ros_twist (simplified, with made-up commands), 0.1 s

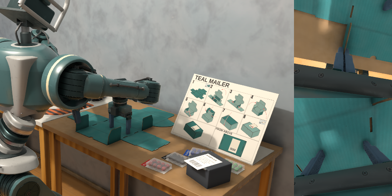R 465 -35 15, 0 0 -100, 0 -100 0, 95. L 331 103 53, 21 0 -98, 1 -100 0, 2. Base. Camera -687 -1159 684, 73 61 -31, 65 -76 4

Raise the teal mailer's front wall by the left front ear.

right_twist: {linear: {x: 0.000, y: 0.000, z: 0.000}, angular: {x: 0.00, y: 0.00, z: 0.00}}
right_gripper: {position: 0.096}
left_twist: {linear: {x: 0.000, y: 0.000, z: 0.000}, angular: {x: 0.00, y: 0.00, z: 0.00}}
left_gripper: {position: 0.005}
cmd_vel: {linear: {x: 0.000, y: 0.000}, angular: {z: 0.00}}
